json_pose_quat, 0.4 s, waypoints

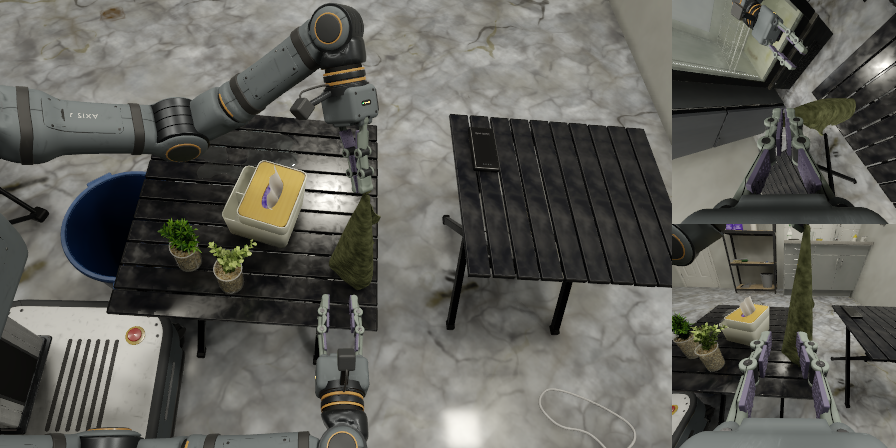R 613 40 698, 0 99 -17, 100 0 0, 34. L 637 201 837, 22 -68 -69, -56 49 -67, 2. Camera 540 -233 1470, 8 49 -87, 100 -1 8
{"right": {"position": [0.613, 0.040, 0.698], "rotation": [0.456, -0.542, -0.539, -0.455], "gripper": 0.034}, "left": {"position": [0.637, 0.201, 0.837], "rotation": [0.015, 0.319, -0.863, 0.391], "gripper": 0.002}}

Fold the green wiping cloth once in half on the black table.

{"left": {"position": [0.636, 0.205, 0.838], "rotation": [-0.037, 0.205, -0.897, 0.389], "gripper": 0.000}}
